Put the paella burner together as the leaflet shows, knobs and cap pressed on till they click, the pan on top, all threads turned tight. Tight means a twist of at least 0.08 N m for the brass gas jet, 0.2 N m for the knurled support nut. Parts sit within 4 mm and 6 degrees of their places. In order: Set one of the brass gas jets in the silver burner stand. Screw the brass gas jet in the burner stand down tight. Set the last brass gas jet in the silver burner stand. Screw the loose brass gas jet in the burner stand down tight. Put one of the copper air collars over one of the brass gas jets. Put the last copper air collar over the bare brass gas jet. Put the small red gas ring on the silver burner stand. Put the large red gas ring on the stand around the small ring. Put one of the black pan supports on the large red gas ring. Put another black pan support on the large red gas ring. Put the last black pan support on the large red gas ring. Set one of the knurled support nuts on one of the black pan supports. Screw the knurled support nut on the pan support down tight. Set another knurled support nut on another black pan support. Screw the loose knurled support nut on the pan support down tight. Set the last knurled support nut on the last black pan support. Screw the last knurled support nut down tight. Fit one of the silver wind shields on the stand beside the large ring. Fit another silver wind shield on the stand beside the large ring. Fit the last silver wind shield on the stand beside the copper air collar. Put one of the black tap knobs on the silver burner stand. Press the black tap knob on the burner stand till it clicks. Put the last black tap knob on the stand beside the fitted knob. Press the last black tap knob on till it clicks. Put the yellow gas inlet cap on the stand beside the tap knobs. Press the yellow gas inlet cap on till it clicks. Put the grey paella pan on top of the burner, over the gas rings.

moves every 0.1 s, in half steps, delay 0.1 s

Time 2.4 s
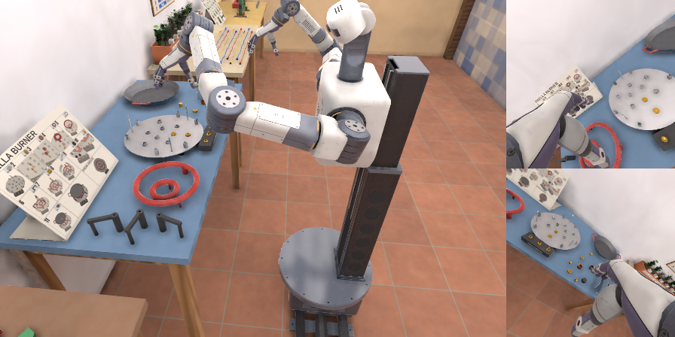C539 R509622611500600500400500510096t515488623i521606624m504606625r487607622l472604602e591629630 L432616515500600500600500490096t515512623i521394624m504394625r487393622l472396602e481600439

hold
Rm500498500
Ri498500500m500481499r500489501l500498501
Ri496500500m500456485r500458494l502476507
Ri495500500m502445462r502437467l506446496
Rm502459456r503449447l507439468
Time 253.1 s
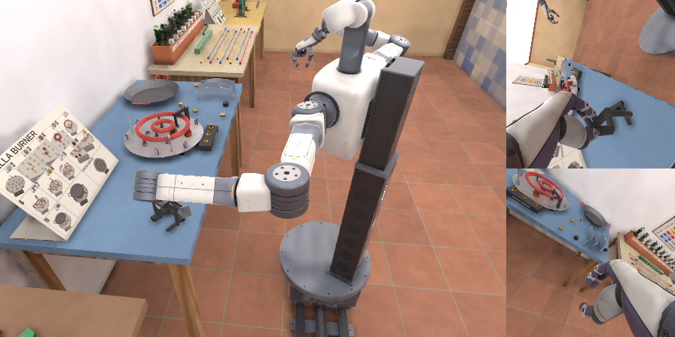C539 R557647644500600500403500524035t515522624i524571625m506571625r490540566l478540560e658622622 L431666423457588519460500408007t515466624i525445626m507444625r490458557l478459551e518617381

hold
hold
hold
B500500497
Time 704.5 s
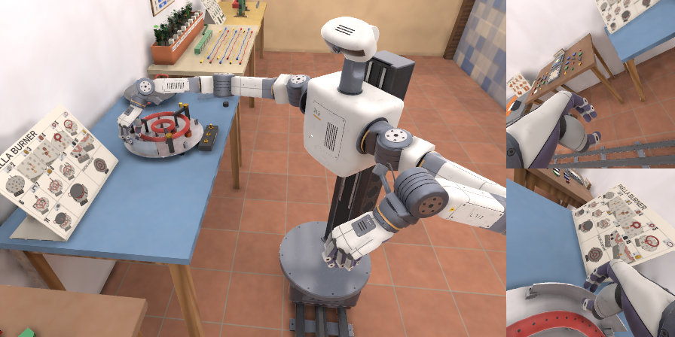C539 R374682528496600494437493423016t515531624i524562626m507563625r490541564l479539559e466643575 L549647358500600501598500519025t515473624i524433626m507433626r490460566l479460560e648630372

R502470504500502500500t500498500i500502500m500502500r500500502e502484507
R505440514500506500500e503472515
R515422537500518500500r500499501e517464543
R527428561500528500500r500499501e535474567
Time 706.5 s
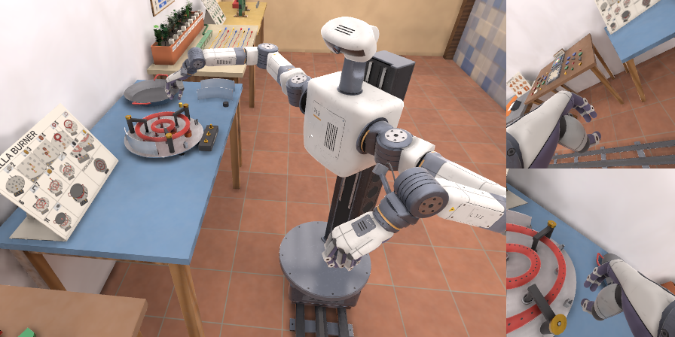C539 R408669605491600502405491529020t514529624i524564626m507565625r490540566l479539559e516628620 L549647358500600501598500519025t515473624i524433626m507433626r490460566l479460560e648630372

R538508592500540500500
R537508591500540500500
R538508592501540498500
R538508592503540500500
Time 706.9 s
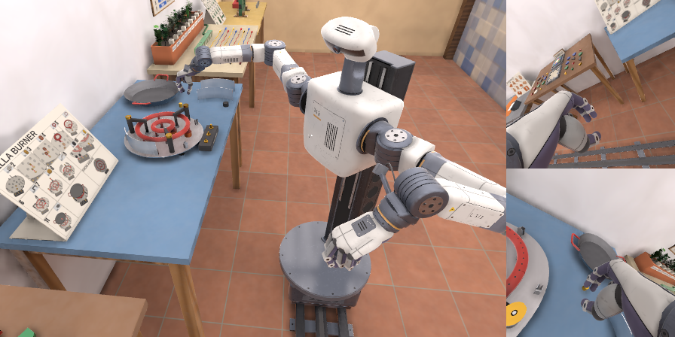C539 R417671626492600505419491557020t514529624i524564626m507565625r490540566l479539559e523625622 L549647358500600501598500519025t515473624i524433626m507433626r490460566l479460560e648630372

R538506592502540501500
R537506593502540501500e519500505
R538508592500540500500
R537508591500540500500
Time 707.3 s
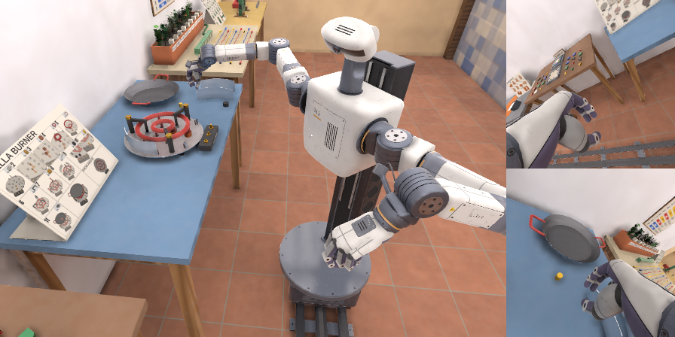C539 R424672643493599507435490576020t514529624i524564626m507565625r490540566l479539559e527624623 L549647358500600501598500519025t515473624i524433626m507433626r490460566l479460560e648630372

R538508592501540498500
R538508592503540500500
R537508591503540500500
R537508591502540501500
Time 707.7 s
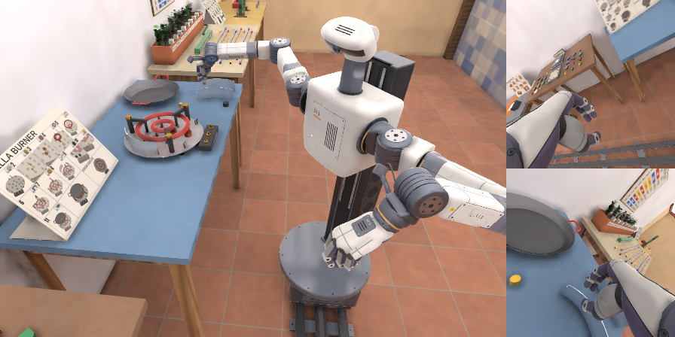C539 R433674664495599509462489592020t514529624i524564626m507565625r490540566l479539559e528624623 L549647358500600501598500519025t515473624i524433626m507433626r490460566l479460560e648630372

R537508591500540500500
R537508593501540498500
R535506592501540498500
R537506591503540500500
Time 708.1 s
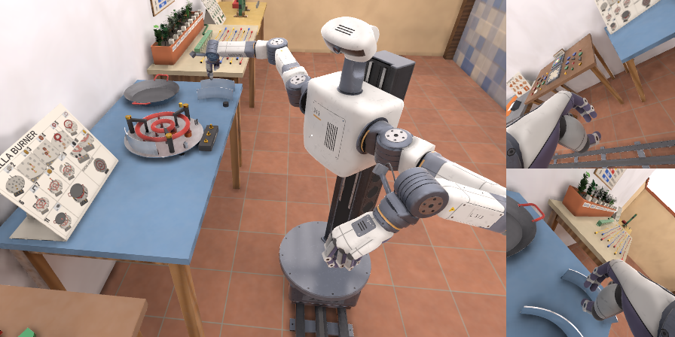C539 R441676682499599510490490599020t514529624i524564626m507565625r490540566l479539559e523624622 L549647358500600501598500519025t515473624i524433626m507433626r490460566l479460560e648630372

R533506578503536500500
R524506561503528500500
R513504535
R505502514500506500500
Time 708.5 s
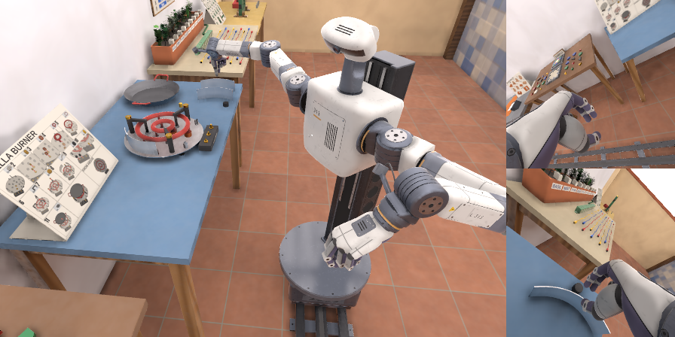C539 R446677693501599511506489599020t514529624i524564626m507565625r490540566l479539559e516627620 L549647358500600501598500519025t515473624i524433626m507433626r490460566l479460560e648630372

hold
hold
hold
R500516497501498498500
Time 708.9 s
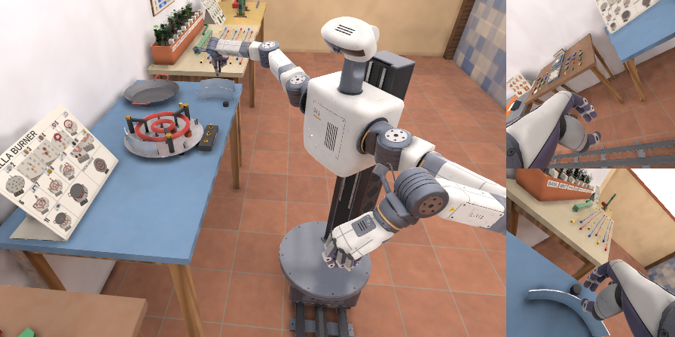C539 R446677693500599511507489599020t514529624i524564626m507565625r490540566l479539559e516627620 L549647358500600501598500519025t515473624i524433626m507433626r490460566l479460560e648630372

R498532496
R498542496502498501500
R498542499
R500536500500498500500
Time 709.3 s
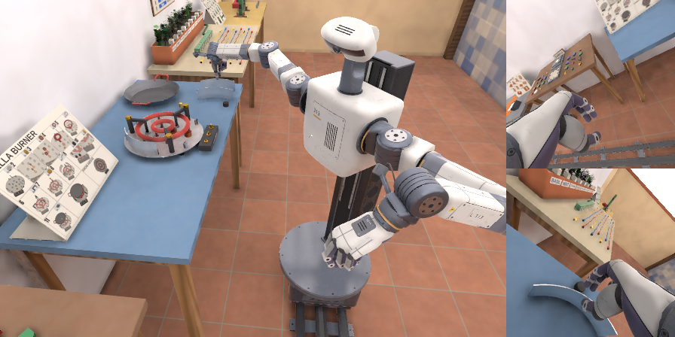C539 R446685693500599512505488599020t514529624i524564626m507565625r490540566l479539559e516627620 L549647358500600501598500519025t515473624i524433626m507433626r490460566l479460560e648630372

R500528500
hold
hold
hold
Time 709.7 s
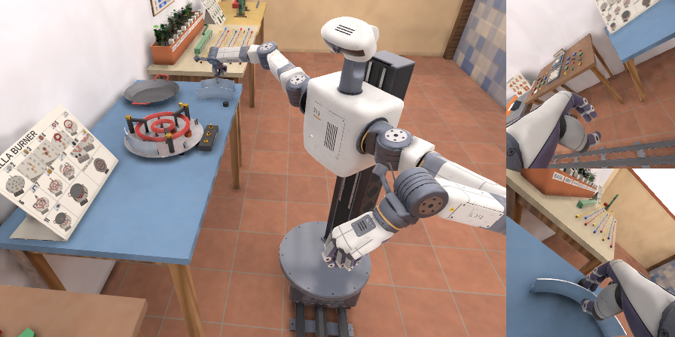C539 R446688693500599512505488599020t514529624i524564626m507565625r490540566l479539559e515628620 L549647358500600501598500519025t515473624i524433626m507433626r490460566l479460560e648630372

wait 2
Rt501505500i500494500m500495500
hold
Ri500494500m500495500
Rt500504500i500494500m500495500
Rt500504500i500494500m500495500
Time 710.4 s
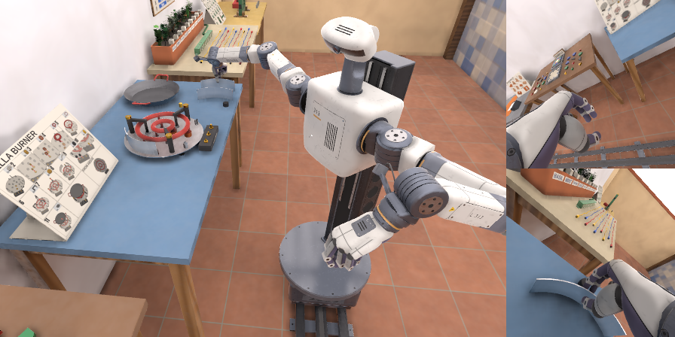C539 R446688693501599512505488599010t515534624i524558626m507559625r490540566l479539559e515628620 L549647358500600501598500519025t515473624i524433626m507433626r490460566l479460560e648630372

Rt500504500i500493499m500495500
Rt500504500m500495500
Rt500504500m500495500
Rt500503499i499498499m500499499
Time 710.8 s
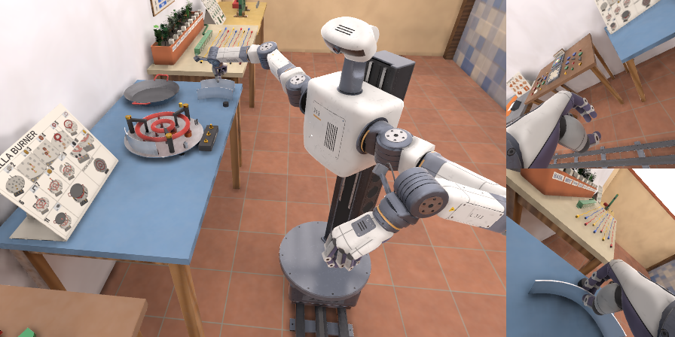C539 R446688693501599512505488599000t515538625i525552625m507553625r490540566l479539559e515628620 L549647358500600501598500519025t515473624i524433626m507433626r490460566l479460560e648630372

Rt501510496i498495498m499497497r500500498l500501498
R500502500t502516493i497492497m499495496r500500497l501500497
Rm499494497l501500497
Rt502515494i498491497m499493497r500500497l501500497
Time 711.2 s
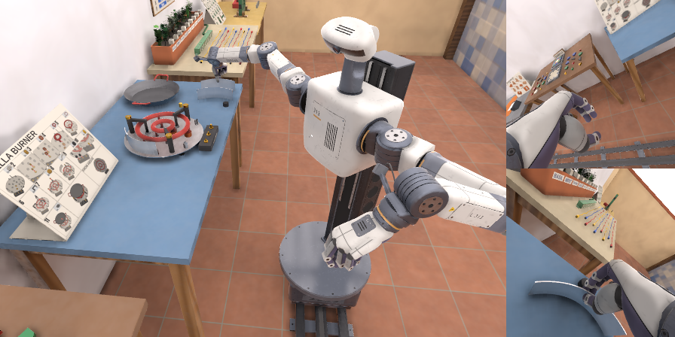C539 R446688693501599512505488599000t515540623i524552625m506553624r490540564l479539557e515628620 L549647358500600501598500519025t515473624i524433626m507433626r490460566l479460560e648630372

R500494500r500500497
R500470500r500500497l500500498
R498442499m500494497r500500497l500500498
R493414490
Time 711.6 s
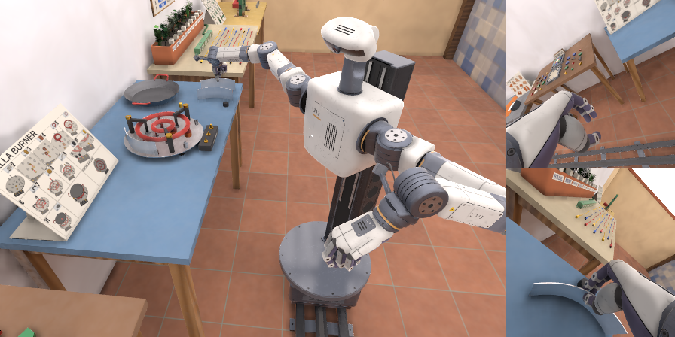C539 R446684693501599512505488599000t515540624i524551625m505552624r490540561l479539554e516627620 L549647358500600501598500519025t515473624i524433626m507433626r490460566l479460560e648630372

R485400473500496500500r500501497l500501498e505494504
R469414449500494500500e500494500
R451438425500490500500
R438470410500488500500r499501499l500501499
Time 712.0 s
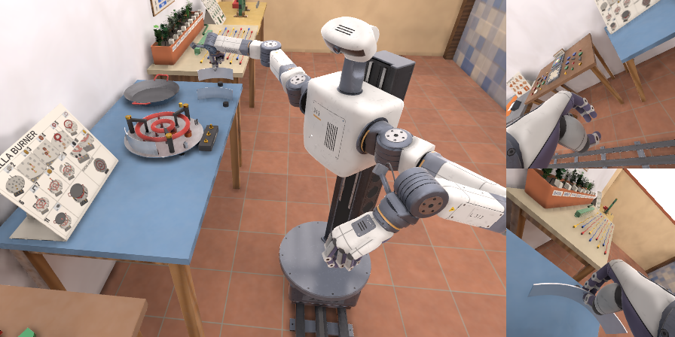C539 R440665683500599512501488599000t515540624i525551625m506552624r490541557l479540552e516625620 L549647358500600501598500519025t515473624i524433626m507433626r490460566l479460560e648629372

R437490404500488500500
R435504400500486500500
R437508402500486500500i497492496r500501499l500501499
R436512403498486499500
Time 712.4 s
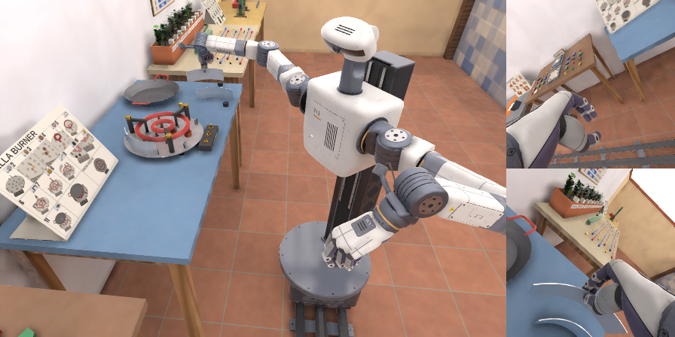C539 R428664666499599512493488599000t515540624i524551625m506552624r490541557l478541551e511626618 L549647358500600501598500519025t515473624i524433626m507433626r490460566l479460560e648629372

R436512403498488499500
R434512402500488500500
R435510400500486500500
R437510402500486500500
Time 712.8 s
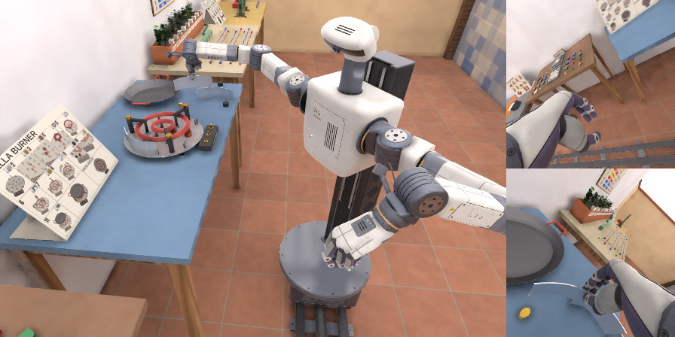C539 R414667647498599512484488598000t515540624i524551625m506552624r490542556l478542551e501630614 L549647358500600501598500519025t515473624i524433626m507433626r490460566l479460560e648629372

R437510404498488499500
R437512404498488499500
R436512403500486500500
R437510402500486500500
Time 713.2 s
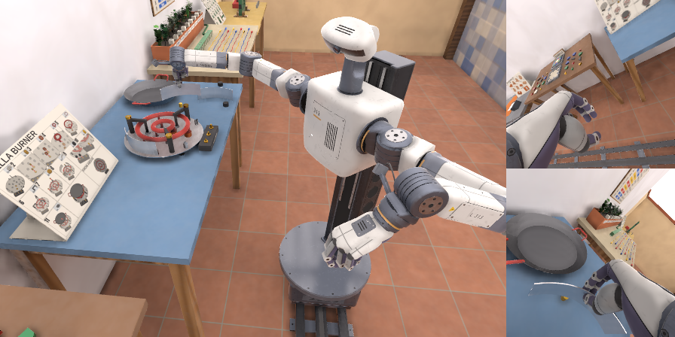C539 R399669625498599511473489596000t515540624i524551625m506552624r490542556l478542551e489636606 L549647358500600501598500519025t515473624i524433626m507433626r490460566l479460560e648629372

R437510402500486500500
R438510403500488500500e443516439
R439512406500488500500e444510435
R446508419499490502500e456508442
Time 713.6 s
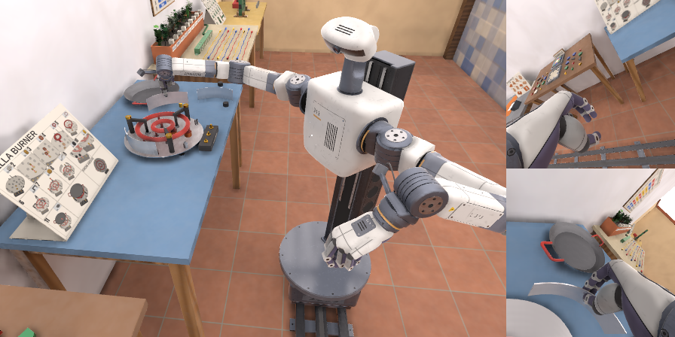C539 R387671607497599511466489593000t515540624i524551625m506552624r490542556l478542551e477639593 L549647358500600501598500519025t515473624i524433626m507433626r490460566l479460560e648630372

R458506436500492500500e468506450
R477502465502494501500
hold
R500500500
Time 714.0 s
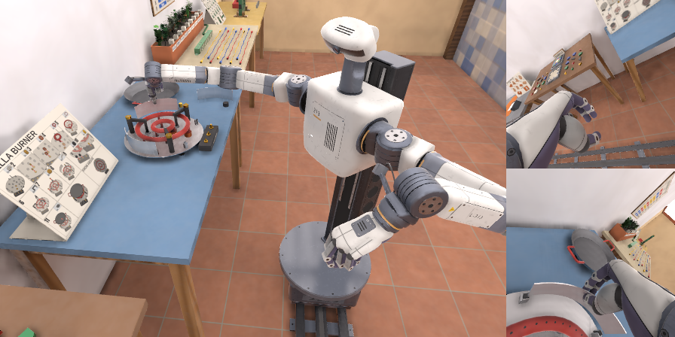C539 R380672596496599511461488591000t515540624i524551625m506552624r490542556l478542551e472640587 L549647358500600501598500519025t515473624i524433626m507433626r490460566l479460560e648630372

R502500501
hold
R499502502497502498500
R497506500494504495500
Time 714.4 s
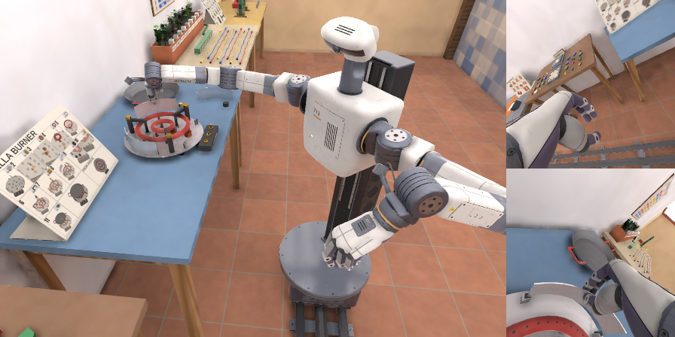C539 R380673596496599511461488591000t515540624i524551625m506552624r490542556l478542551e472640586 L549647358500600501598500519025t515473624i524433626m507433626r490460566l479460560e648630372

R497508500492504497500
R497510500
R499510502500502500500
R500508500
